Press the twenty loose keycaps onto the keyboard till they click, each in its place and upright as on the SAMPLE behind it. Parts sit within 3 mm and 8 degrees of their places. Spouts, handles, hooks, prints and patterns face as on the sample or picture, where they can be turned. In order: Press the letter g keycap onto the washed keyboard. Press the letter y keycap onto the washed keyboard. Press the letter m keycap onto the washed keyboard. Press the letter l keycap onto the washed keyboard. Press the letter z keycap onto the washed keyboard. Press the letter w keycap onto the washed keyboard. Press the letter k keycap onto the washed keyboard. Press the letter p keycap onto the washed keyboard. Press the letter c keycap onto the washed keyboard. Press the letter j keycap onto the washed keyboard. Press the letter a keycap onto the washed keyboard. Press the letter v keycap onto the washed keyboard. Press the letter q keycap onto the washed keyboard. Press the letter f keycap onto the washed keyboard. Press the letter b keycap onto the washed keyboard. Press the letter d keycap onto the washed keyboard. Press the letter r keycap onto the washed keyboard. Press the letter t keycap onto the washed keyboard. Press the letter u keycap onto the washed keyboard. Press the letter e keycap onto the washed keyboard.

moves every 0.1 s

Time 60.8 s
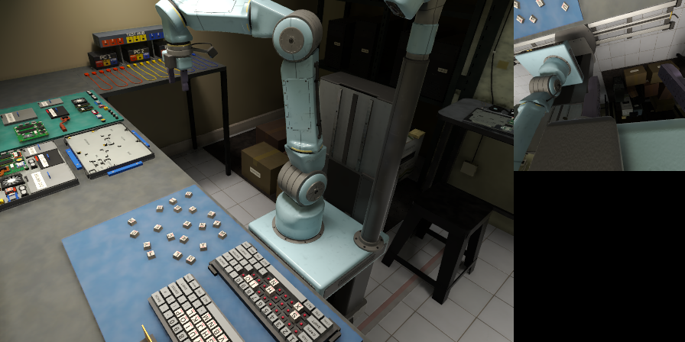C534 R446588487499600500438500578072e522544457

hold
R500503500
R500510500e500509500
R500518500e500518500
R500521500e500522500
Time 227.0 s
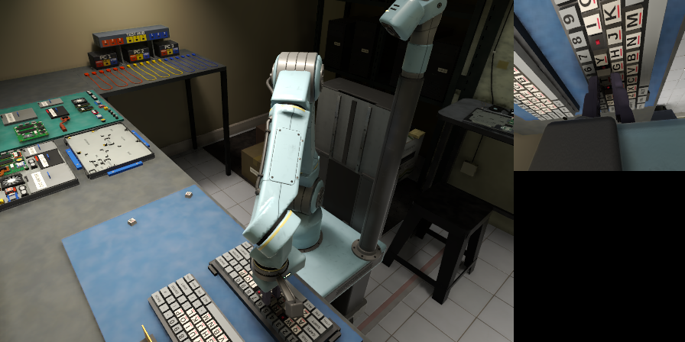C534 R504651357500600501579500562015e520559425

hold
hold
R499504501
R499507501
R499507500
R500505500
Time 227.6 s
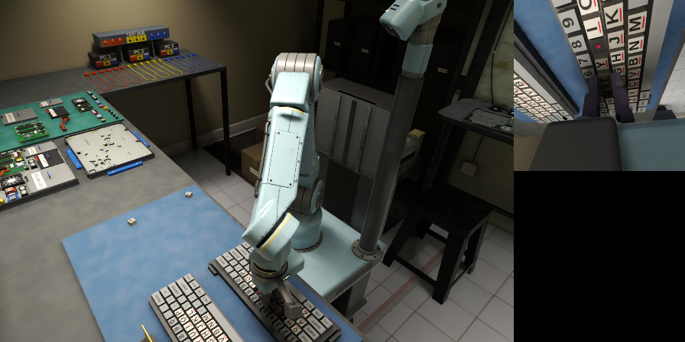C534 R504653357500600500579500562015e519559425

R500503500
R500502500500500500505
hold
hold
hold
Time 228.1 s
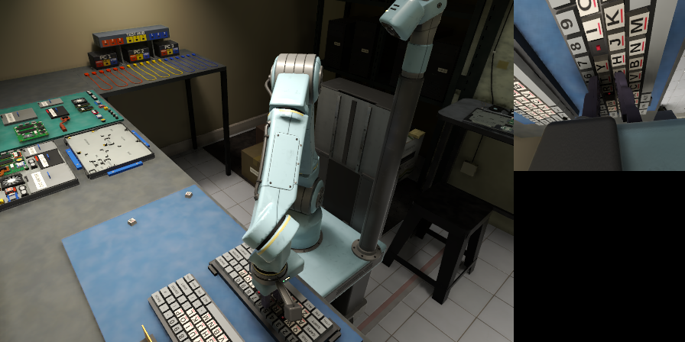C534 R504654357500600500579500562020e519559424

hold
R499499499
hold
R500497500
R501496501499500500480
R503497503
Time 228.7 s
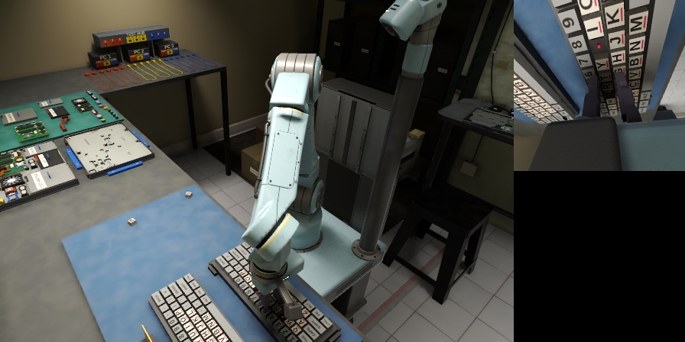C534 R504653357500600500579500562017e519559425

R505500504
R504503503
R502506501
R501509500
R500512500
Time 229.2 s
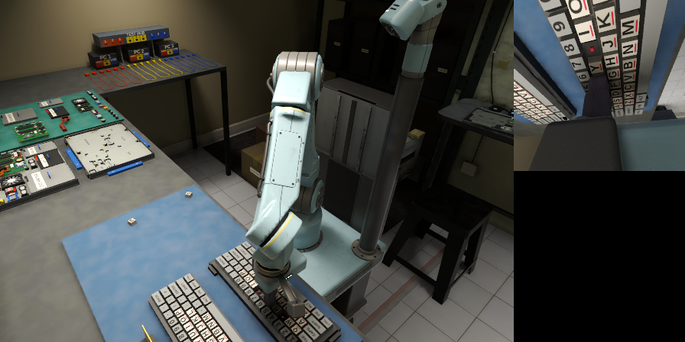C534 R505654358499600499579501562000e520558425

R500513500501500499500
hold
hold
R501500500
R500489500501500500518
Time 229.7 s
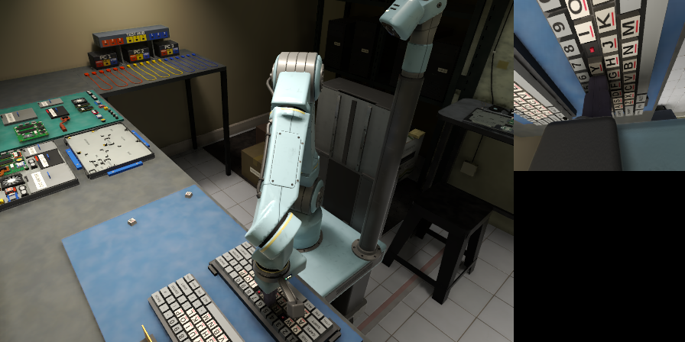C534 R505654358500600500579500562000e520559425

R498487504500501500500
R494491510500503500500
R487497520500506500500
R481498529500508500500
R476498539500510500500
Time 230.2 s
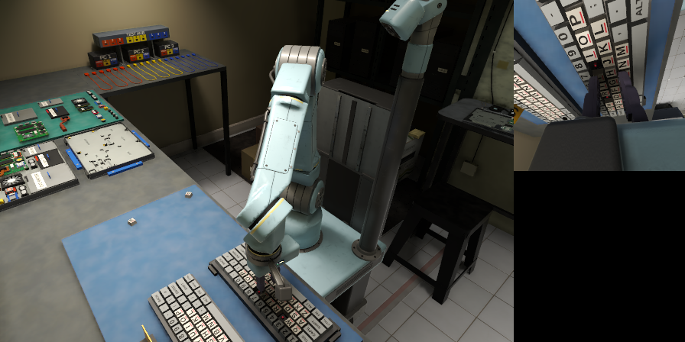C534 R502651365500600500582500557024e522556433

R472499544500512500500
R470500548500514500500
R471501547500514500500
R471500548500513500500
R471500547501513500500
